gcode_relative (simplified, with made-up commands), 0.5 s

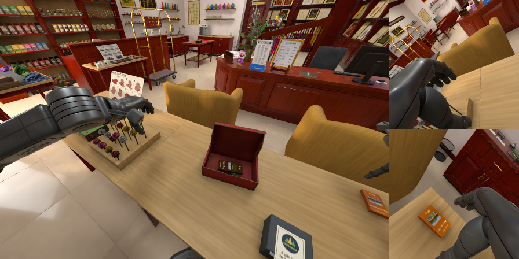R 358 -692 958, 4 -3 -100, -24 -97 2, 96, tips 15 -12 123, 21 102 125, 4 107 125, -12 107 122, -28 104 102. L 467 187 1127, 37 -7 -93, -91 16 -37, 71, tips 16 -4 125, 21 -89 125, 4 -89 125, -12 -90 122, -27 -92 108. Base. Head 2 38. Camera 95 1 1400, 77 2 -64, 3 -100 0

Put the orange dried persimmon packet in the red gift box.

T1 G91 G1 X-11.5 Y-52.5 Z-47.8 A2.4 B1.8 C-11.3 S96.0
T2 G91 G1 X0.8 Y-0.3 Z-0.3 A0.1 B0.0 C0.0 S71.0
